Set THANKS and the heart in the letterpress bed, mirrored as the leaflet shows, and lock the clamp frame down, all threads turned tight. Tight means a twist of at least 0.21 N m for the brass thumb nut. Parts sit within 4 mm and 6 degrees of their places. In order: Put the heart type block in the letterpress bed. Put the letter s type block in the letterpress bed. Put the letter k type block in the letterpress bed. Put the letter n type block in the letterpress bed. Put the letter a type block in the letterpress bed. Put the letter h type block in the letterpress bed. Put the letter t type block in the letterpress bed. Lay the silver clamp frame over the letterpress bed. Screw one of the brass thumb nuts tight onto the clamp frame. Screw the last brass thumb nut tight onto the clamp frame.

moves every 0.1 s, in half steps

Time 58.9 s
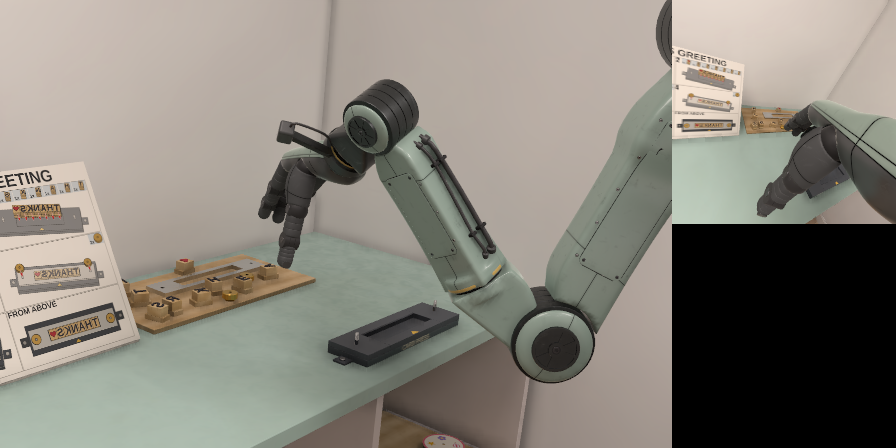C515 R485582553469594512478481596115t519487648i527625649m505626650r484626645e572598518

hold
Rm500498500
Ri497500500m500477498r500488501
Ri495500500m501448482r500451492
Ri493500499m502436455r502430465
Rm502453450r503440438
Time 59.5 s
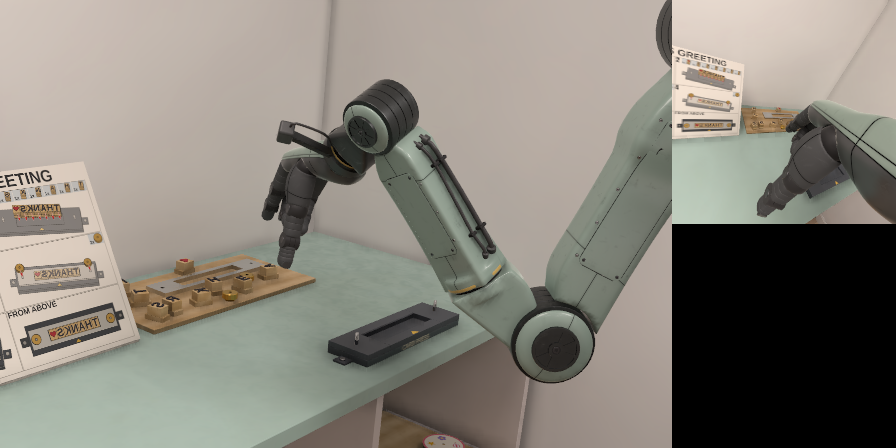C515 R485582553469594512478481596086t519487648i521622649m506563619r484563624e572598518

Rm502480464r504472445
Rm501495486
Rm500498492r500500491
Ri500501500m500500494
R500500502t500503501i500497500
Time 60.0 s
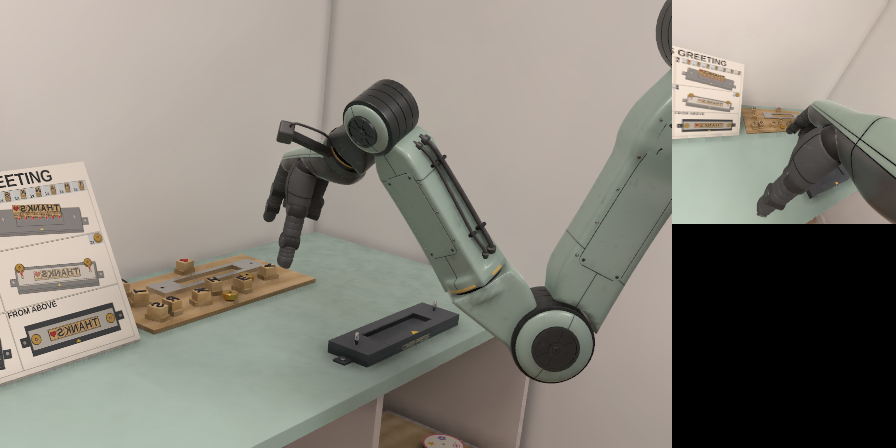C515 R485582553469594512478481596080t520487647i520621650m508552590r487548580e572598518

R498500504500498498500t500507501i500494500
R495496516501494494500t500510501i500491500
R489494531501490490500t500511500i500490500
R481492554502484482500t500510500i500490500
R474488576504476476500t500510500i500489500
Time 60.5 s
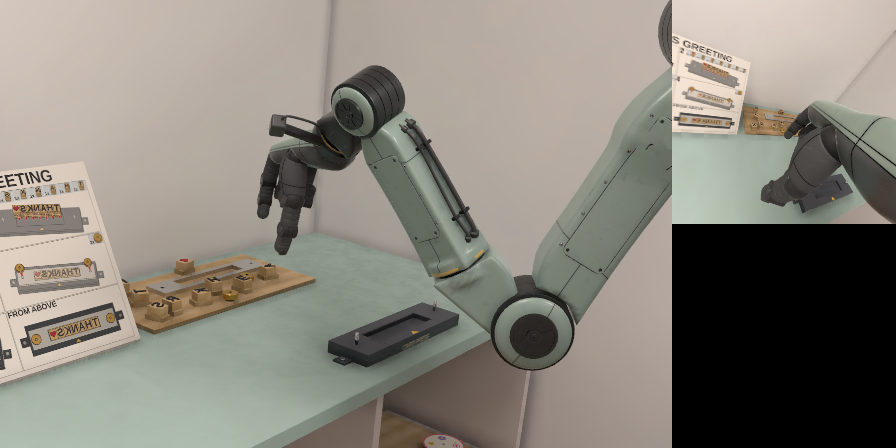C515 R483580562479597511466483592058t520502649i520606650m508553589r487548580e567596521

R466482599507468469500t500511500i500489500
R460480620511460463500t500511500i500489500
R457478632517456462500t500511500i500490500
R455478636521454464500t500510500i500495500
R455478636523452466500t500510500i500495500
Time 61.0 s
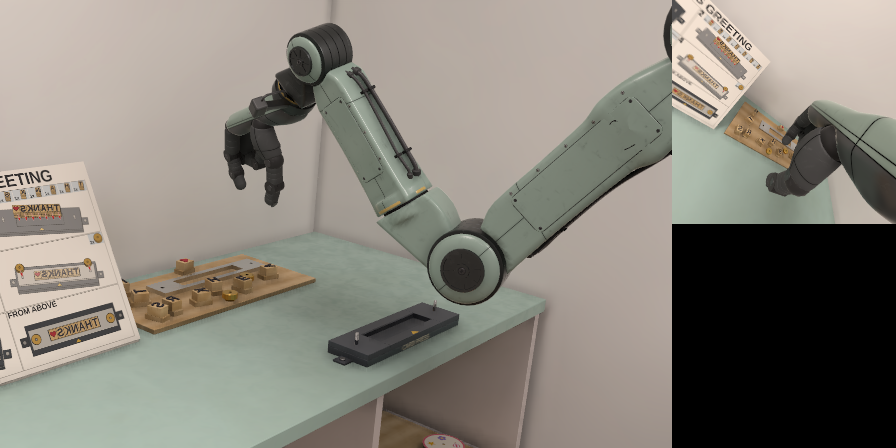C515 R472575596509597521428491569035t520518649i520592650m508553589r487548580e550583541

R455478636526450470500t500501500i500496500r500500499
R458478638528448474500t500511499i501484498m500500497r500500497
R458480638530446479500t499500500i500498500m500500501r500500499
R461480634533448485500t500503500i499502500m500500501r500500501
R465482629533450489500
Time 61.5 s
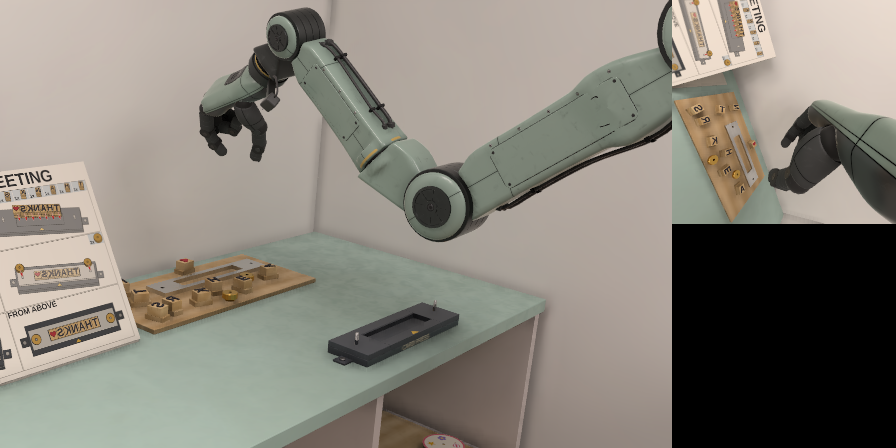C515 R461569635513585552403499526026t519524649i520586650m508553590r487548579e543568560

R468484617530454493500
R473486601526458498500
R481490578520468500500
R487492555514478503500
R491494531510486503500
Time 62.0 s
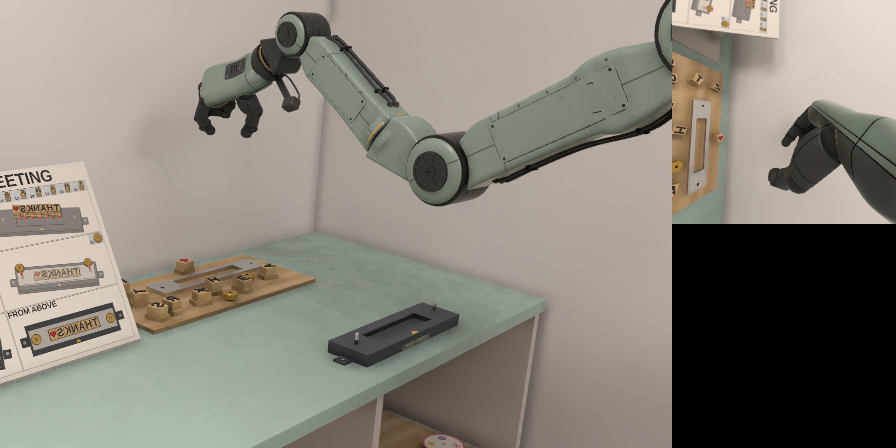C515 R455565658497573568400500496027t519524649i520588650m508553590r487548580e544559573

R495498514506492501500
hold
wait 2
R500500500
hold
hold
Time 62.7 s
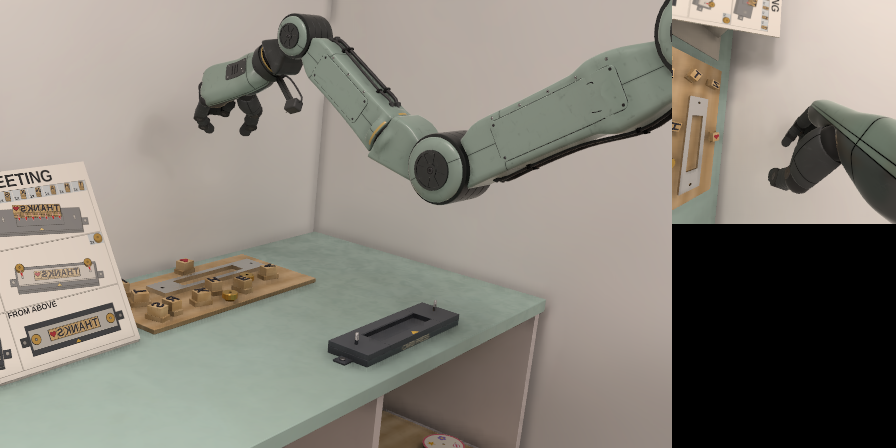C515 R454565660496572569400500493027t520524649i520588650m508553590r487548580e545559574

R506502496504496500500
R511504489508494501500
R517514483510494501500
R520524480512492501500
R515530487510494501500
